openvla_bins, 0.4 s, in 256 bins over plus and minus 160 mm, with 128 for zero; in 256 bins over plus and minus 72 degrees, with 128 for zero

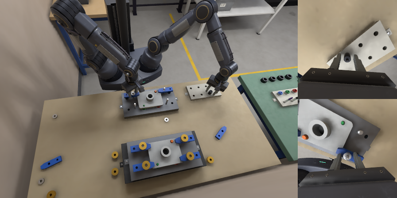R -96 -37 878, -6 50 87, -75 55 -36, 38. L 411 -48 966, -6 50 87, -83 -51 24, 40. Base. Camera 833, 6 -50 -87

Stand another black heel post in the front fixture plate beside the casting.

128 128 128 128 128 128 88 128 128 130 128 128 128 0 128 128 128
